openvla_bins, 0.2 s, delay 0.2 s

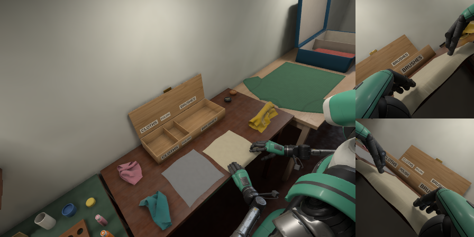R 465 210 1046, -47 47 75, -79 -60 -13, 76, tips 15 5 127, 21 96 127, 4 97 125, -13 97 122, -27 98 106. L 326 299 975, 0 16 99, 25 96 -16, 93, tips 15 8 124, 21 -99 126, 4 -101 126, -12 -100 122, -28 -99 105. Base. Camera 1692, -15 -75 -65

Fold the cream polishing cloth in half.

122 124 133 128 128 128 223 128 129 128 128 128 128 128 127 128 128 127 128 128 127 128 123 123 134 128 128 128 220 128 125 129 128 131 128 128 130 128 128 128 128 128 128 128 128 128 128
